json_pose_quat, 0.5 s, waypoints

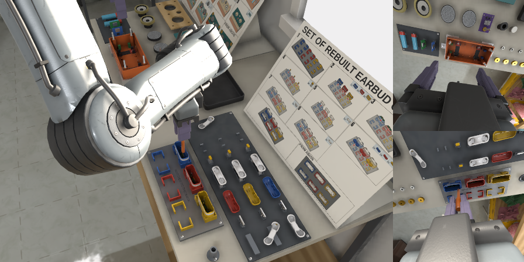R 263 -240 894, 0 0 -100, 0 -100 0, 13. L 240 271 946, 0 0 -100, 0 -100 0, 94. Base. Camera 87 -785 1552, 24 61 -75, 93 -36 0
{"right": {"position": [0.263, -0.240, 0.894], "rotation": [0.001, 1.000, 0.000, 0.001], "gripper": 0.013}, "left": {"position": [0.240, 0.271, 0.946], "rotation": [0.000, -1.000, 0.000, 0.000], "gripper": 0.094}, "base": [0.000, 0.000, 0.000]}

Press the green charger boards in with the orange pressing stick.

{"right": {"position": [0.245, -0.436, 0.899], "rotation": [0.000, 1.000, 0.000, -0.001], "gripper": 0.007}, "left": {"position": [0.240, 0.270, 0.945]}}
